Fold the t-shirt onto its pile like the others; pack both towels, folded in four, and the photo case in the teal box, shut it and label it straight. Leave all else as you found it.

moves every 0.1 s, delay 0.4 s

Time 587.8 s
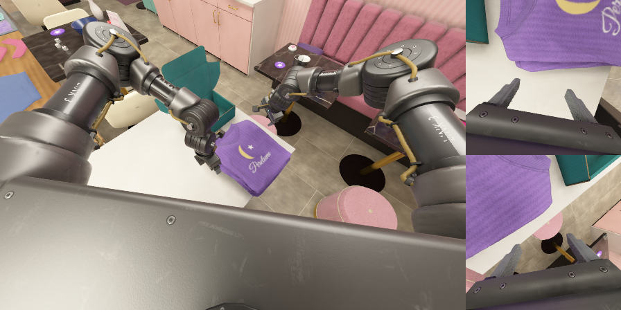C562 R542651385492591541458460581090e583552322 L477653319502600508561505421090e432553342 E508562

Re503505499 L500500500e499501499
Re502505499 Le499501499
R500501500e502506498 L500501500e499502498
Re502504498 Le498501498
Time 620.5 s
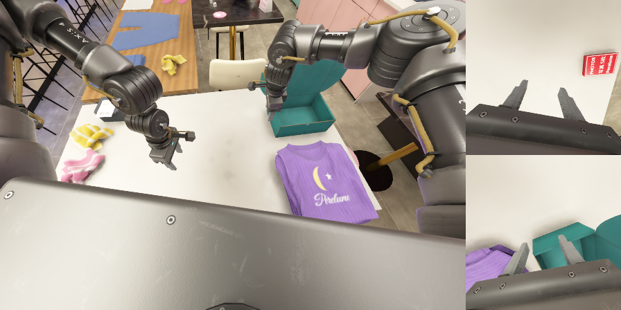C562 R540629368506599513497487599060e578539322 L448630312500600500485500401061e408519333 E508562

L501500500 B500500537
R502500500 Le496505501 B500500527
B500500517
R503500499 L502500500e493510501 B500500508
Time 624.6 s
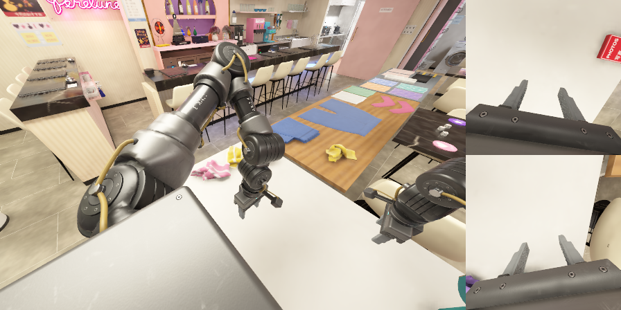C542 R620635302513599506564487575060e618545241 L515636321500600500423500437061e496529366 E550542

L482500544501516500505
L483500544501517500500
L483500543501517500503
L482500544501517500500
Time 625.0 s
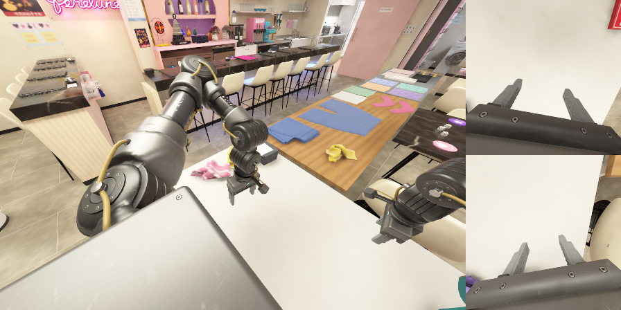C543 R620635302513599506564487575060e619545241 L509637337500600499412500452082e470538374 E550542

L482500542500517500503
L483501541500518500500
L484501541501518500503e480503496
L485502541501518500500e486501496
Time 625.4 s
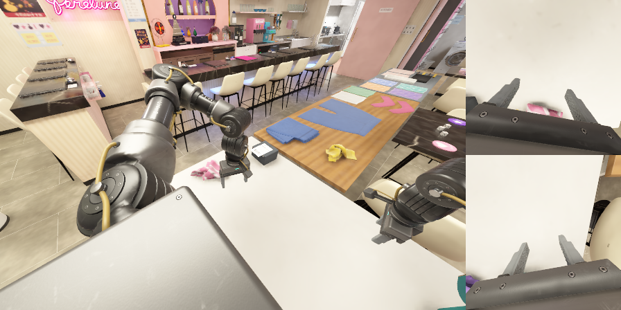C542 R620635302513599506564487575060e618546241 L501637356500600500404500472090e449542375 E550542

L485503541501518500500e489499497
L484503540501519500500e493503498
L485503539500520500503
L485505539500520500500
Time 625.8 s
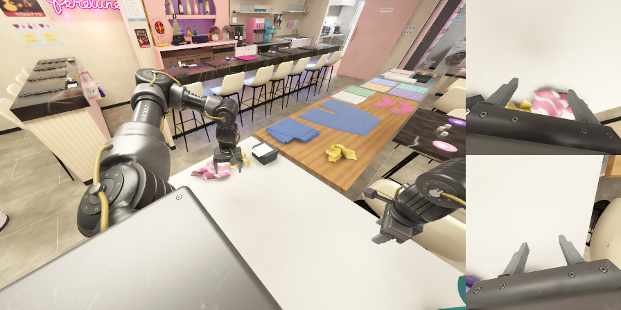C542 R620636302513599506564487575060e618546241 L494637373500600499400500496096e438545373 E550542

L485505539501520500500e501508501
L486505538501520500500e502505501
L487504534501519500500e507504502
L492502522501513500500e504500501
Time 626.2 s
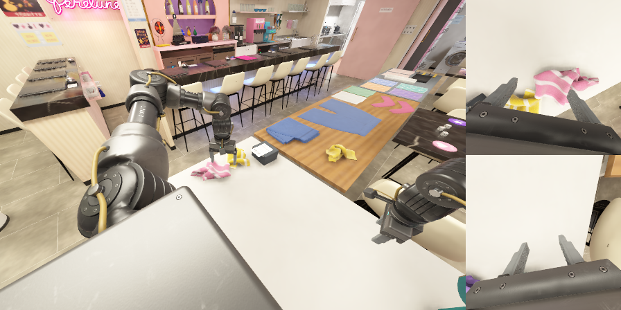C542 R620636302513599506564487575060e618546241 L488639389500600499402500522099e435545372 E550542

L496500509
hold
hold
hold
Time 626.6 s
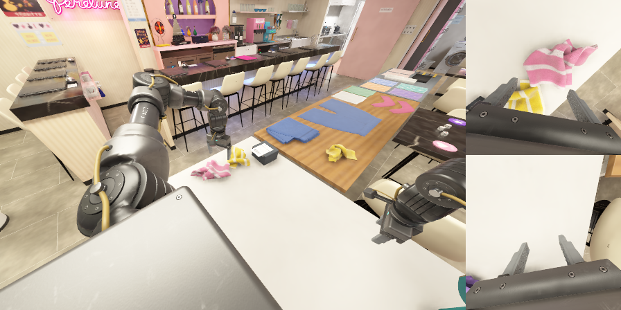C542 R620635302513599506564487575060e618545241 L482640404500600499412500548099e437546372 E550542

hold
L498502501500493500500
L496503502500485500497
L494504502500481500500
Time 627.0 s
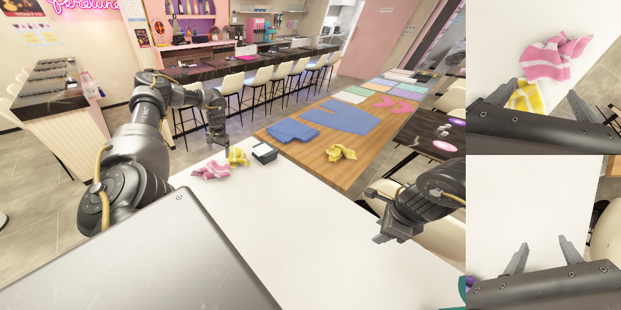C542 R620635302513599506564487575060e618545241 L481640407500600500415500552099e437546373 E550542

L493504502500481500497
L493504502500482500500
L494504503500482500500
L494503503500482500500
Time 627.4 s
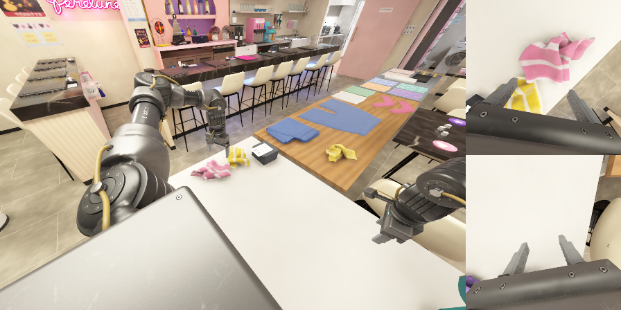C542 R620635302513599506564487575060e618545241 L481641407500600500410500543097e437547373 E550542

L494503503500481500496
L494504502500481500500
L494504502500481500500
L493504503500482500500
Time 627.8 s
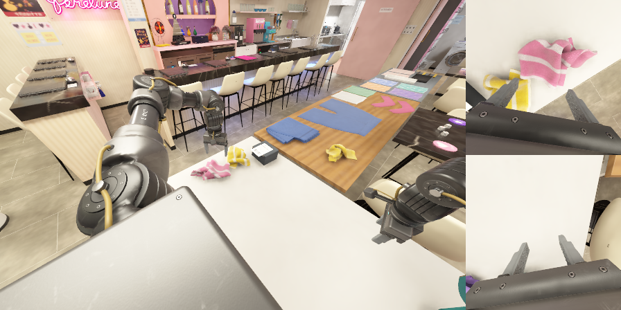C542 R620635302513599506564487575060e618545241 L478643408500600500402500519094e435549372 E550542

L493504503500482500496
L494503503500482500500
L494503502500481500500
L494504502500482501500
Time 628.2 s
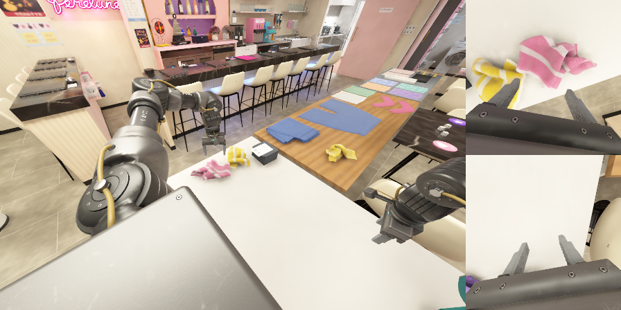C542 R620635302513599506564487575060e618545241 L476644409500600500400500492090e434550372 E550542

L494504503500482501496
L494503503500482500500
L493504502500481500500e498499499
L493504502500481500500
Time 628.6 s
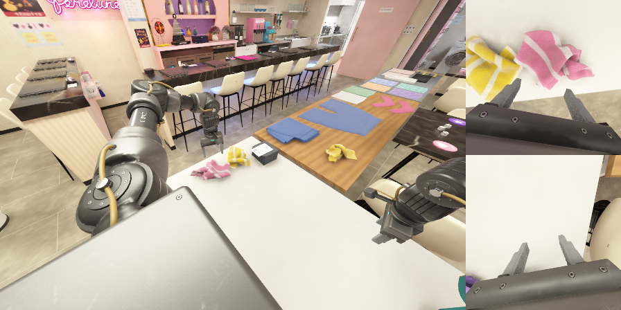C542 R620635302513599506564487575060e618545241 L473646410500600500406500467086e433552372 E550542

L494503503501482500496
L494503503501482500500
L494504503500482500500
L494504503500481500500
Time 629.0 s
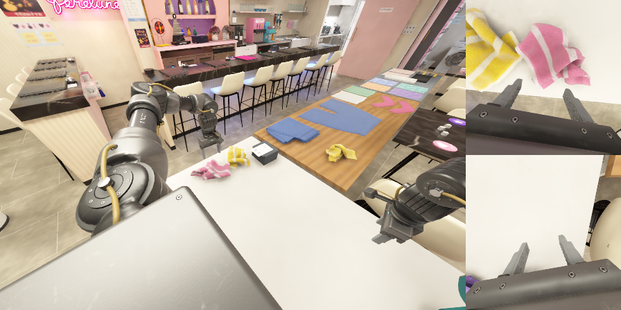C542 R620635302513599506564487575060e618545241 L470647411500600499417499444082e432553372 E550542

L494504503500481500496
L493504502500482500500
L493503502500482500500
L494503502500481500500
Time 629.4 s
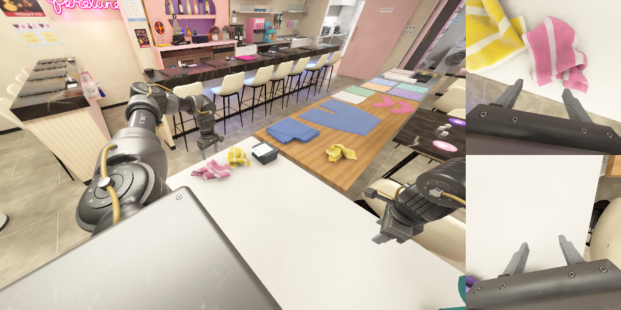C542 R620635302513599506564487575060e618545241 L468649413500600500434500425078e431553371 E550542

L494504503500481500496
L494504503500482500500
L494503503500483500500
L497502501500489500500
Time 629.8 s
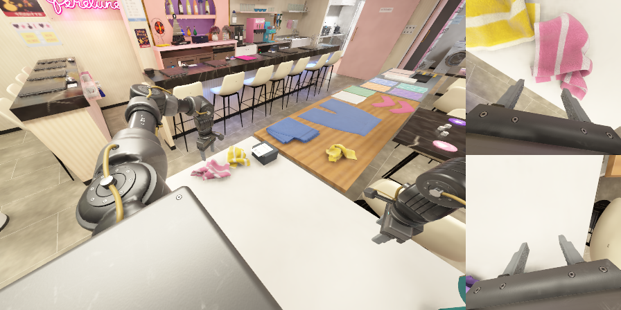C542 R620635302513599506564487575060e618545241 L465651414500600500456500410074e430555371 E550542

hold
L500500500
hold
hold
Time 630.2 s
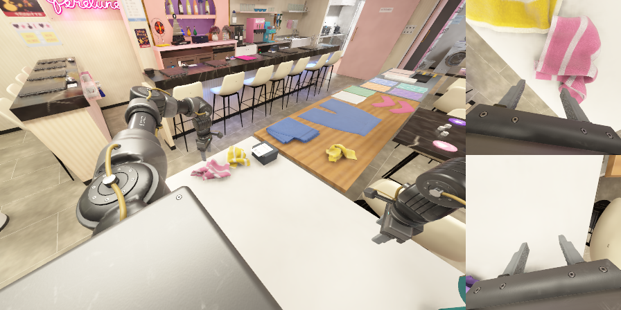C542 R620635302513599506564487575060e618545241 L463652415500600500480500402070e430556371 E550542

L500513501500499500478
L500526502500497500470
L500531502
L500526502501498500500
L500520501
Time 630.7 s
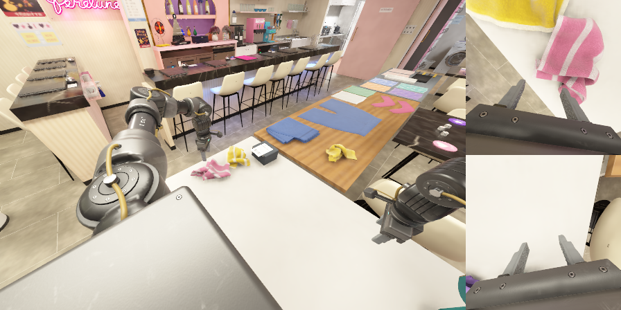C542 R620635302513599506564487575060e618545241 L463652415500600500484500401070e430556371 E550542

L499516500
L500511500
L500509500
L501507500
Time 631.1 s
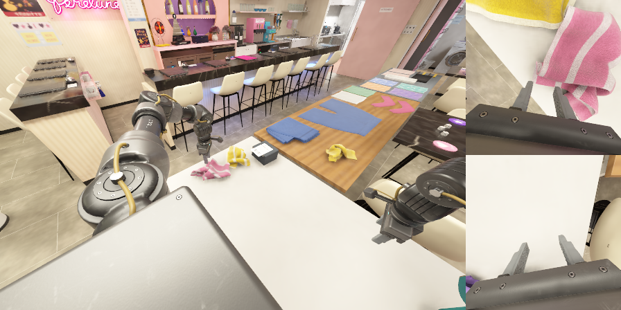C543 R620635302513599506564487575060e618545241 L463663416500600500487500401040e434561372 E550542

L500505500
Le503497501
hold
hold
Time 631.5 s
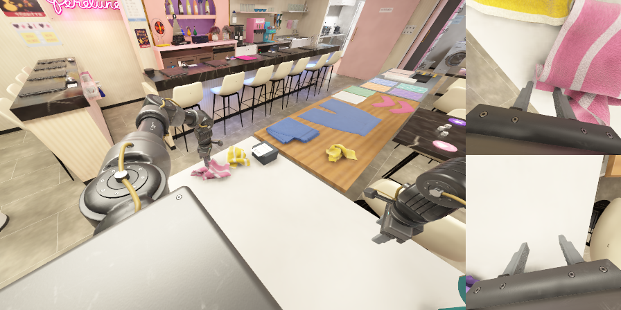C542 R620635302513599506564487575060e618545241 L463668416500600500487500401040e436564372 E550542

L500502500
hold
L500502499500500500492
L500502498
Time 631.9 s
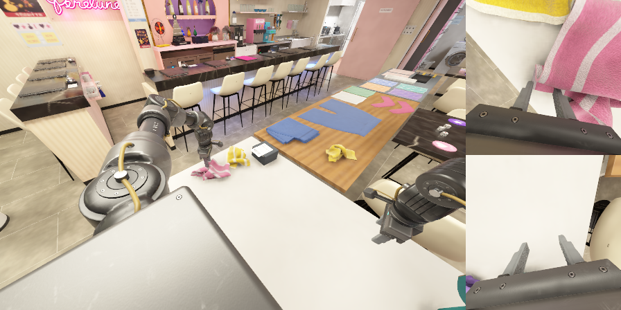C542 R620635302513599506564487575060e618546242 L463670417500600500487500401040e437564373 E550542

L500502497500500500490
L499502497500500500496
L499502497500500500492
L499502497
L499502497500500500496
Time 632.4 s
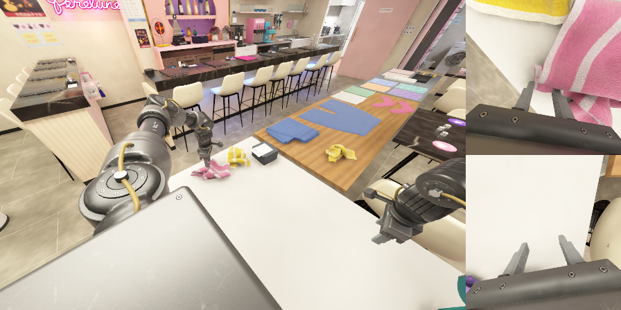C542 R620635302513599506564487575060e618546242 L463670416500600500487500401032e437564373 E550542

L499502496
L499502496500500500494
L499502496
L499502496500500501494
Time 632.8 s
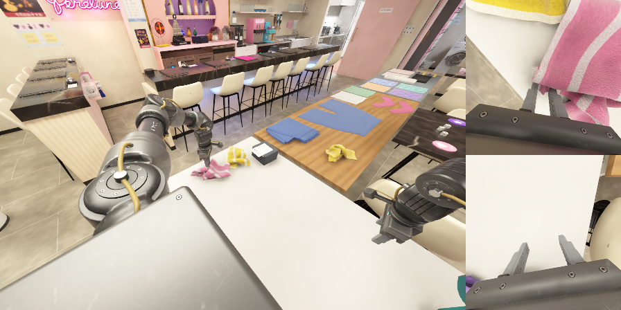C542 R620635302513599506564487575060e618546242 L462670415500600500488500401022e435563373 E550542

L499502495500500501494
L499502495
hold
hold
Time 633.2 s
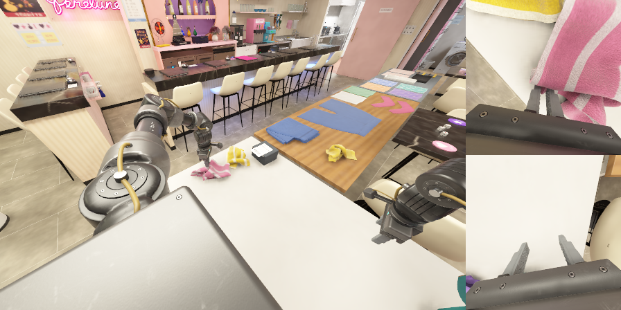C542 R620635302513599506564487575060e618546242 L462670414500600500488500401012e434563372 E550542

hold
R497499495 L499493497
R495498490501500501500 L499484495499501500500
R493497486502500502500 L500477493
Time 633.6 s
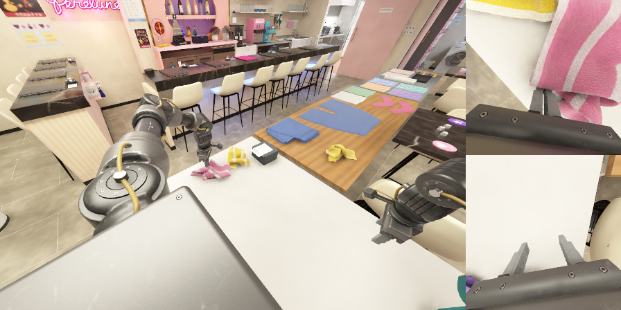C542 R620635302513599506564487575060e618546241 L462670412500600501488501401005e433563372 E550542

R494497485502500502500 L501475491500502500500
R494497486503500502500 L502473490500502500500
R494498487503500503500 L503472490500503500500
R493498487504501504500 L504471489500503500500
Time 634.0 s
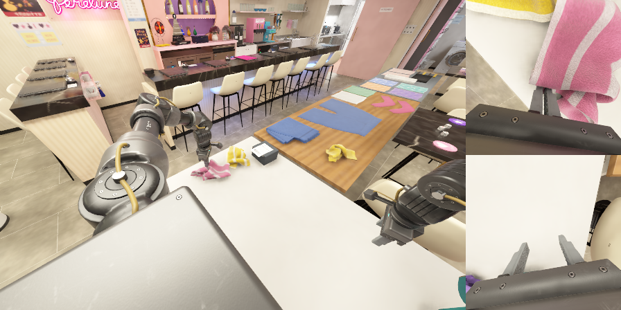C543 R619635300513599506564487575060e619545239 L462667411500600500487500401005e431561371 E550542

R493498487505501504500 L504469487500504500500
R493498486506501505500 L506466484500505500500
R493498486507502507500 L507463482500506500500
R494498486508502508500 L509462481499506500500
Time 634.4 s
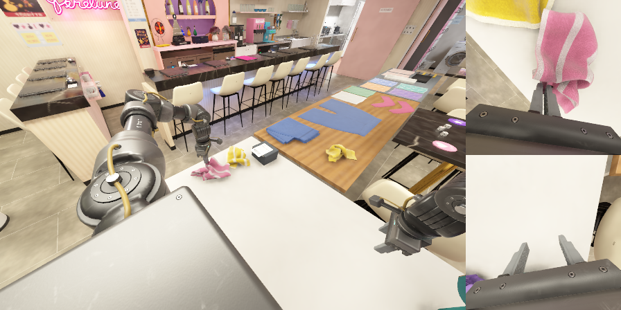C542 R617634294510599510565486575060e624545232 L463656408500600500484500401005e425558369 E550542

R494498487508502508500 L510463481499507501500
R494498489508502507500 L511467482499507501500
R495499491507502507500 L511472484500506500500
R495499492506502506500 L511473485500505500500
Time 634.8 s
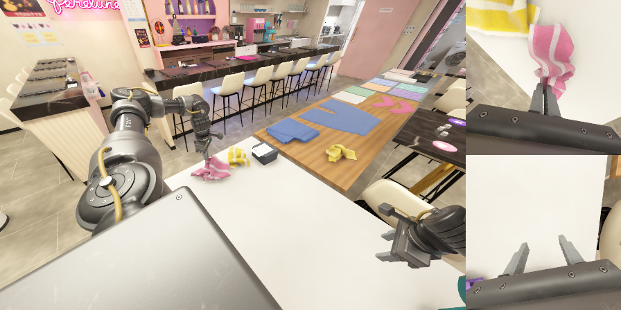C542 R614633289503598518567485572060e630546222 L465643402500600501478501402005e419555366 E550542

R494499491506501507500 L512471482499505500500e503467498
R494499491507501507500 L515467481499506500500e505465498
R494500490508501508500 L517465479500506499500e506468497
R494499490507501507500 L520465478500506499500e508472498
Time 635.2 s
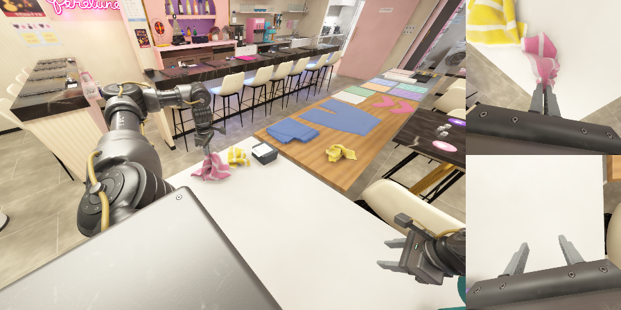C542 R611633285494596529571484569060e635550210 L469629395500600501469501405005e418550366 E550542

R493499490507500507500 L523465477500506498500e510473498
R493498491507500507500 L526465478500506498500
R494499492506500508500 L528465477501506497500
R494499491506500508500 L530466476501506497500
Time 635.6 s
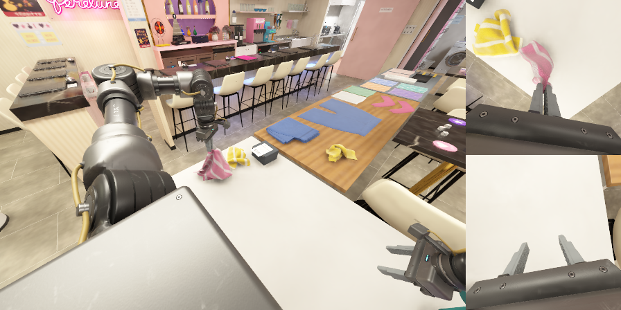C542 R609632281486592538574484566060e638554199 L474617387500600501462501407005e419538365 E550542

R494499491506500508500 L531467475500506496500
R494499492506500508500 L532468475500506496500
R494498493506500508500 L532470476501505496500e517472494
R493498493506500507500 L533472476501505496500e519471493
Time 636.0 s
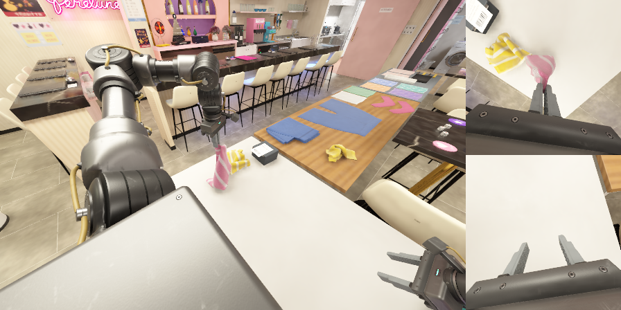C542 R607632278477586546575486564060e640558188 L484603378503600502455503411005e424527364 E550542

R493499493506500507500 L532474475500506496500
R493499494506500507500 L532476474500506496500
R493499495505500507500 L531480475500506497500
R492498496505499507500 L530482475500506497500
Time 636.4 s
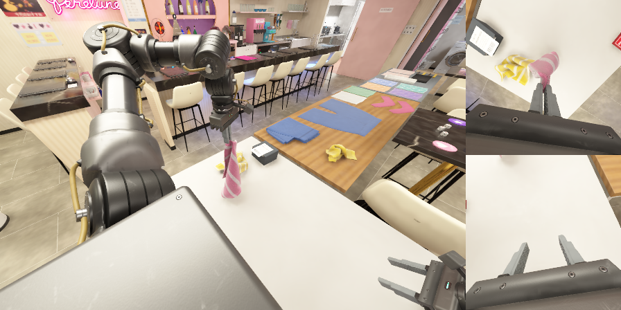C542 R604631274468579553577489563060e640563179 L497590368508600503448506415005e431517362 E550542

R492498496505499507500 L530483475500506497500e522479492
R493498496506500507500 L530483475500506497500
R493499495505500507500 L530483475500506497500
R493499495505500506500 L531484474500506497500
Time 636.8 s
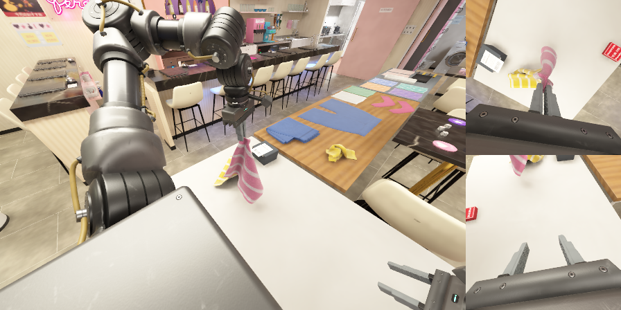C542 R601630272461571559578491562060e639567172 L510580358513599503442510419005e439507360 E550542

R493498496505500506500 L531486475500505497500
R493498496505500506500 L531487475500506497500e525484490
R493498496505499506500 L531487474500506497500e525485489
R493498495505499506500 L531488473500506497500e526487489
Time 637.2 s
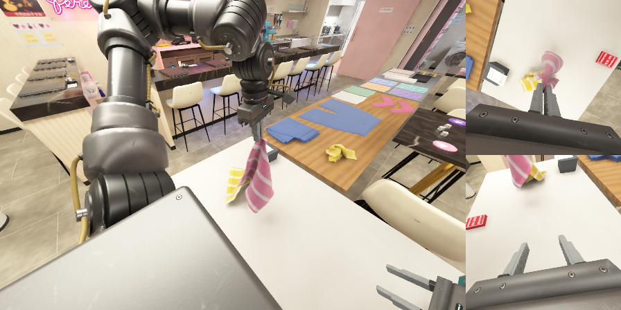C542 R598630270454563563578494562060e637570166 L522574348517599502436512424005e449499357 E550542

R494498496505500506500 L532490473499505497500e527490490
R494498496505500506500 L532491474499505497500e527491490
R494498496504499506500 L532493474499506497500e528492490
R494499496504499506500 L529494476500506497500
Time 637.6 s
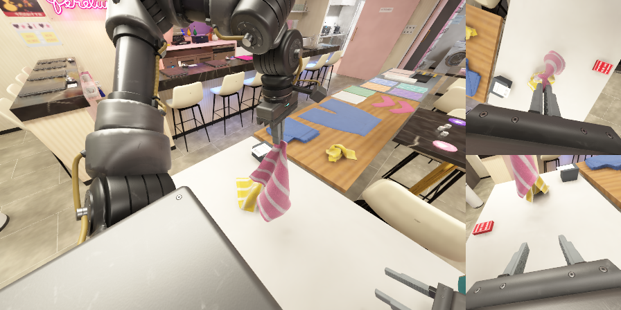C542 R595629269449555567578496562060e636573161 L534568338520598501431515430005e459493353 E550542

L518497484
hold
hold
hold
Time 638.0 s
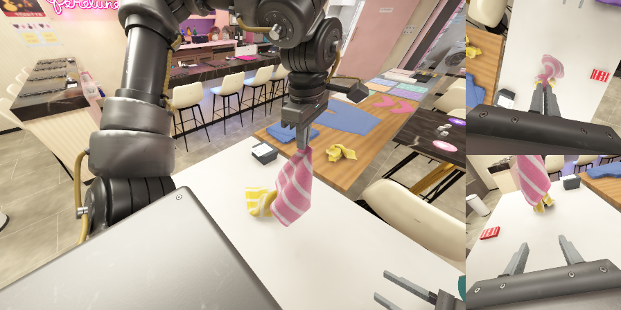C542 R593628267445546570578499563060e634576158 L547565327524597498426517435005e470488348 E550542

hold
hold
hold
hold
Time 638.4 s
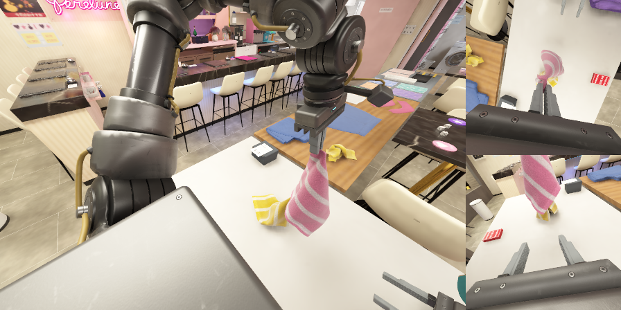C542 R592628267443542571578500563060e634577157 L552564323525597498425518437005e475487347 E550542

hold
hold
E494500
E474502
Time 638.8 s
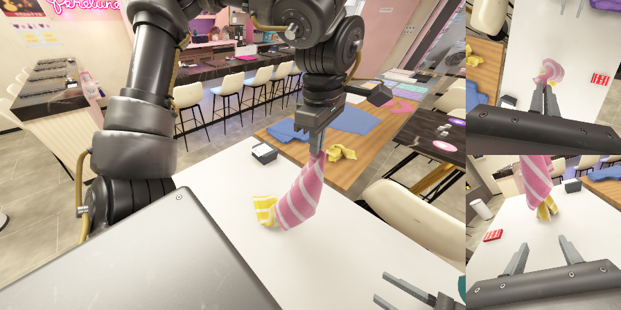C542 R592628267443542571578500563060e634577157 L552564323525597498425518437005e475487347 E550542

E442505
E412508
E394509
E395509
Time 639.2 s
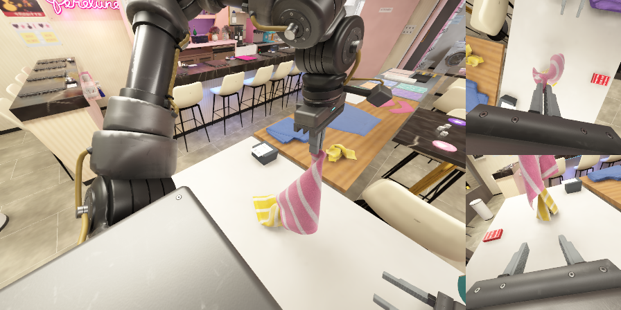C542 R592628267443542570577500563060e634577158 L551564323525597498425518437005e474488347 E550542

E416507
hold
hold
hold
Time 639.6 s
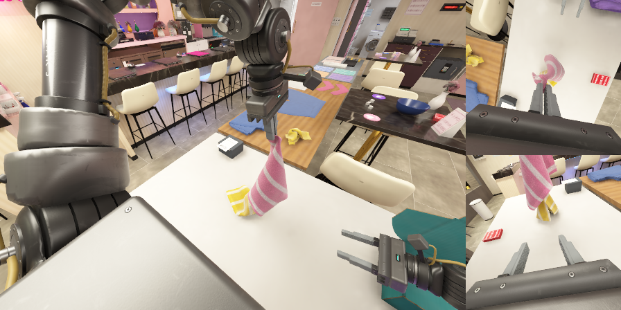C544 R576628294424542549554500584060e649577202 L520563335525597506448518417005e439487334 E532544

hold
hold
hold
hold
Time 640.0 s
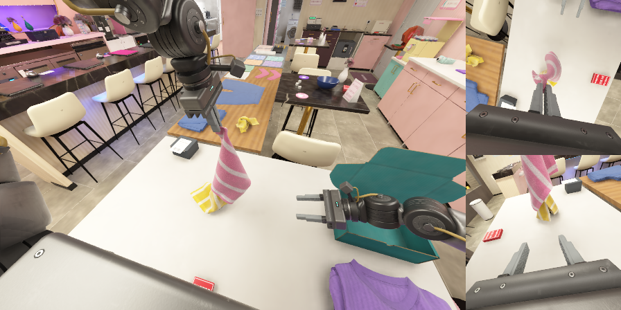C545 R554627313413542526529500596060e651576246 L489563336522597513473518405005e412486313 E516545

hold
hold
hold
hold
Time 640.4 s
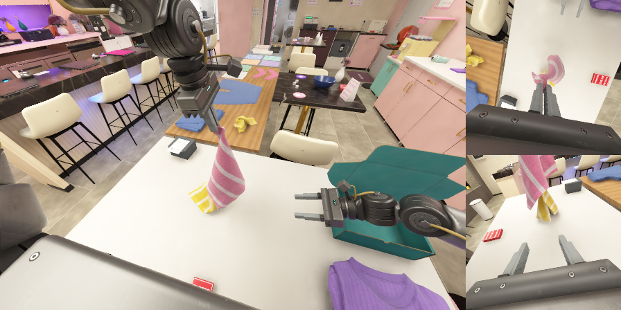C545 R554627313413542525528500596060e651576247 L488563336522597513474518405005e411486312 E515545

hold
hold
hold
hold
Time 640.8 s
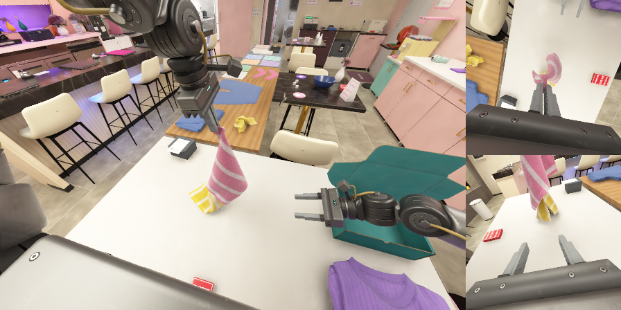C545 R554627313413542525528500596060e651576247 L488563336522597513474518405005e411486312 E515545

hold
hold
hold
hold
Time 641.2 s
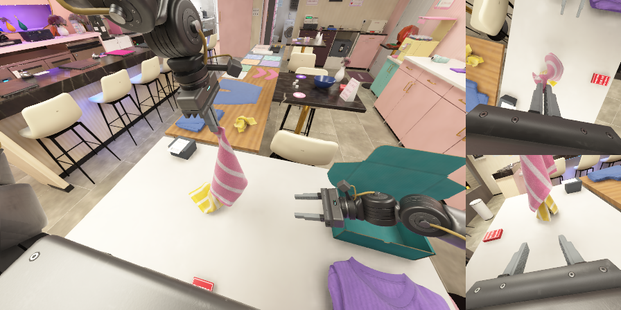C545 R554627313413542525528500596060e651576247 L488563336522597513474518405005e411486312 E515545

hold
hold
hold
hold
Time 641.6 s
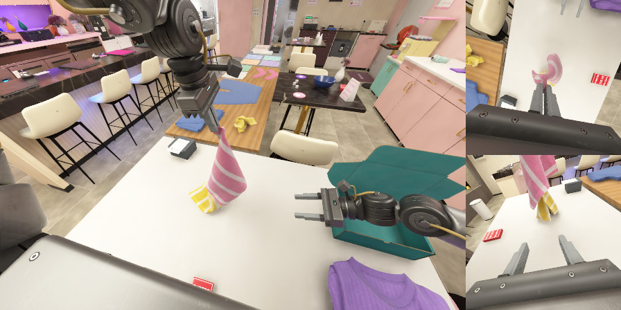C545 R554627313413542525528500596060e651576247 L488563336522597513474518405005e411486312 E515545

hold
hold
hold
hold
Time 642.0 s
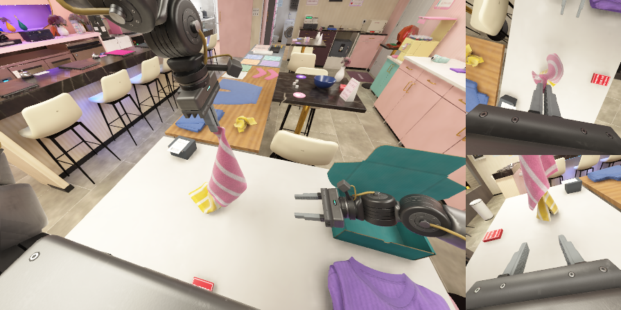C545 R554627313413542525528500596060e651576247 L488563336522597513474518405005e411486312 E515545

hold
hold
hold
hold
